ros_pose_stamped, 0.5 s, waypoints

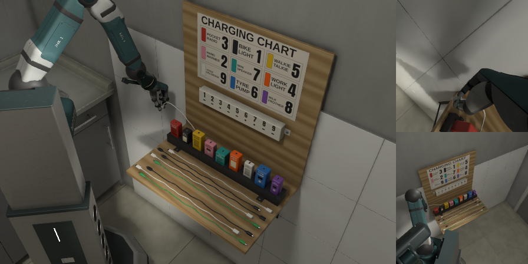R 278 -409 971, -21 -6 -97, 70 -71 -11, 0, tips 15 36 124, 16 58 125, 6 45 62. Base. Camera -1007 -406 1989, 73 -9 -67, -12 -99 0
pose: {position: {x: 0.2780, y: -0.4090, z: 0.9706}, orientation: {x: -0.917, y: -0.384, z: 0.112, w: 0.012}}
gripper: {position: 0.0005}
thumb: {thumb_x: 0.0153, thumb_y: 0.0365, thumb_z: 0.1237}
index: {index_x: 0.0160, index_y: 0.0585, index_z: 0.1249}
middle: {middle_x: 0.0064, middle_y: 0.0454, middle_z: 0.0624}
base: {forward: 0.0000, left: 0.0000, turn_left: 0.000}

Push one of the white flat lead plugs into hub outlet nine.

pose: {position: {x: 0.2720, y: -0.3905, z: 1.1622}, orientation: {x: -0.913, y: -0.391, z: 0.114, w: 0.030}}
gripper: {position: 0.0000}
thumb: {thumb_x: 0.0172, thumb_y: 0.0495, thumb_z: 0.1193}
index: {index_x: 0.0188, index_y: 0.0452, index_z: 0.1199}
middle: {middle_x: 0.0064, middle_y: 0.0455, middle_z: 0.0624}
